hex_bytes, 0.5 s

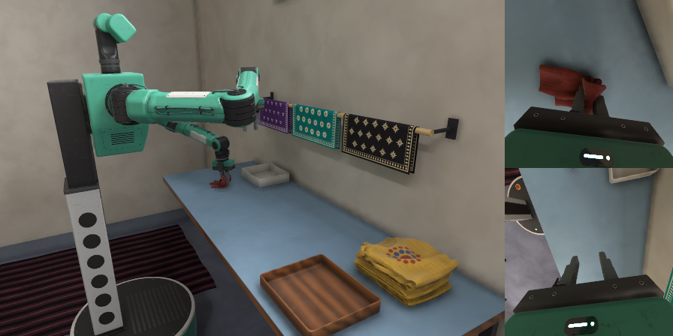R -16 274 1380, 0 100 1, 89 -1 46, 40. L -156 615 1650, 8 100 -4, 92 -9 -38, 14. Base. Camera 637, -1 31 95, 100 3 0

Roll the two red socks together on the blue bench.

800800800800800800A287F47D37C65AA8097CEEC1800800800
